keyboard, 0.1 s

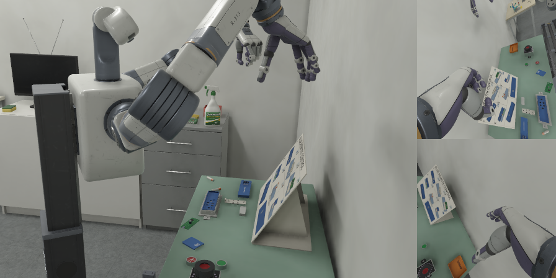R 175 146 926, 0 100 0, 91 0 40, 96, tips 15 -12 123, 21 106 124, 4 106 125, -13 107 122, -28 104 102. L 134 198 1438, 3 100 -4, -43 5 90, 16, tips 17 -24 106, 17 -67 108, 6 -43 75, -10 -40 66, -21 -39 59. Base. Camera 733, 1 31 95, 100 -3 0

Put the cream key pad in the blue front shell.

L> a5 f26 w1 e4 x4 index 0 4 -1 middle 0 0 -1 little 1 -1 -1
